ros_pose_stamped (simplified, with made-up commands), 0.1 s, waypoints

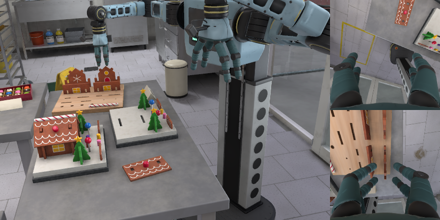R 336 -476 146, 0 0 -100, -48 -88 0, 34, tips 18 -25 132, 19 25 131, -19 24 131, -19 -24 131. L 358 327 301, 0 0 -100, 0 -100 0, 112, tips 19 66 131, 19 -66 131, -19 -66 131, -19 66 131. Base. Camera 916 945 563, -49 -77 -41, -83 56 -4
right_pose: {position: {x: 0.3356, y: -0.4761, z: 0.1465}, orientation: {x: -0.969, y: 0.245, z: 0.002, w: 0.000}}
right_gripper: {position: 0.0341}
right_thumb: {thumb_x: 0.0184, thumb_y: -0.0248, thumb_z: 0.1316}
right_index: {index_x: 0.0186, index_y: 0.0254, index_z: 0.1314}
right_middle: {middle_x: -0.0186, middle_y: 0.0245, middle_z: 0.1309}
right_ring: {ring_x: -0.0186, ring_y: -0.0245, ring_z: 0.1313}
left_pose: {position: {x: 0.3580, y: 0.3268, z: 0.3008}, orientation: {x: -1.000, y: 0.000, z: 0.000, w: 0.001}}
left_gripper: {position: 0.1117}
left_thumb: {thumb_x: 0.0186, thumb_y: 0.0661, thumb_z: 0.1310}
left_index: {index_x: 0.0186, index_y: -0.0661, index_z: 0.1310}
left_middle: {middle_x: -0.0186, middle_y: -0.0661, middle_z: 0.1310}
left_ring: {ring_x: -0.0186, ring_y: 0.0661, ring_z: 0.1310}
base: {forward: 0.0000, left: 0.0000, turn_left: 0.000}

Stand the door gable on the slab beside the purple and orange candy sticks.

right_pose: {position: {x: 0.3356, y: -0.4759, z: 0.1423}, orientation: {x: -0.968, y: 0.252, z: 0.003, w: 0.000}}
right_gripper: {position: 0.0310}
right_thumb: {thumb_x: 0.0184, thumb_y: -0.0218, thumb_z: 0.1315}
right_index: {index_x: 0.0186, index_y: 0.0223, index_z: 0.1314}
right_middle: {middle_x: -0.0186, middle_y: 0.0221, middle_z: 0.1309}
right_ring: {ring_x: -0.0186, ring_y: -0.0222, ring_z: 0.1313}
left_pose: {position: {x: 0.3580, y: 0.3278, z: 0.3005}, orientation: {x: -1.000, y: 0.000, z: 0.000, w: 0.000}}
base: {forward: 0.0000, left: 0.0001, turn_left: 0.000}
